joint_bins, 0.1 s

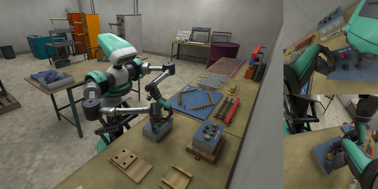R joints 102 43 -87 82 126 -87 -82, 512 -136 84, 0 0 -100, -50 86 0, 31, tips 15 24 124, 24 70 125, 6 70 125, -10 40 63, -21 39 58. L joints 111 22 -95 108 61 -95 105, 511 -4 85, 1 -1 -100, -94 -34 0, 30, tips 16 -25 124, 24 -70 125, 6 -70 125, -9 -39 62, -22 -39 55. Torso joints 174. Base. Camera 936 -762 721, -56 68 -48, 78 63 -1

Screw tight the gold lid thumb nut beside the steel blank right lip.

128 128 128 128 128 128 128 83 128 128 128 128 128 128 128 128 128 128 128 129 128 128 128 128 128 128 128 128 128 128 84 128 128 128 128 127 127 129 127 128 128 128 129 128 128 129 128 128 128 128
